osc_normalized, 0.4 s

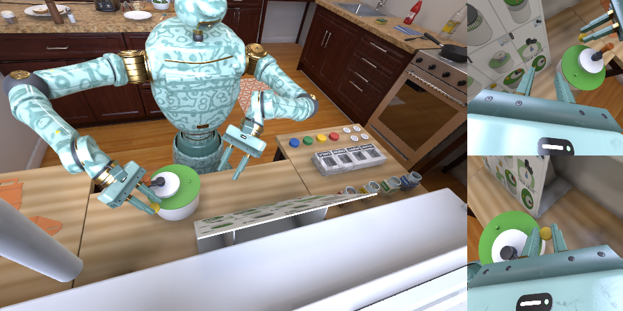R 620 -234 932, 41 58 -70, 82 -57 1, 24. L 602 -18 988, 43 -56 -71, -80 -61 0, 40. Camera 934 -152 1459, -61 26 -75, 31 95 8

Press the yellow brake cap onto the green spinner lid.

[-0.359, 0.356, 0.138, 0.001, 0.002, -0.084, 1.00, 0.000, -0.001, 0.000, 0.000, 0.000, 0.000, 0.27]
